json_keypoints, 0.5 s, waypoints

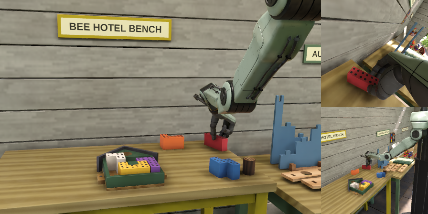R 171 -768 63, 14 -19 -97, -81 -59 0, 27, tips 20 32 148, 30 78 150, 8 78 150, -13 49 74. Base. Camera 283 715 460, 11 -98 -18, -99 -11 2
{"arm": {"points": [154.6, -744.8, 180.0, 190.3, -753.9, 63.4, 152.6, -781.6, 63.5], "thumb": [19.8, 32.4, 148.4], "index": [30.2, 78.4, 149.8], "middle": [8.2, 78.2, 149.6], "ring": [-13.4, 48.5, 74.1]}, "base": [0.0, 0.0, 0.000]}

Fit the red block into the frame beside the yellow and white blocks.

{"arm": {"points": [186.4, -709.3, 231.7, 219.0, -714.3, 115.3, 199.4, -739.4, 115.2], "thumb": [22.6, 60.6, 138.9], "index": [28.6, 64.4, 145.7], "middle": [7.2, 64.6, 143.9], "ring": [-13.4, 50.1, 69.1]}}
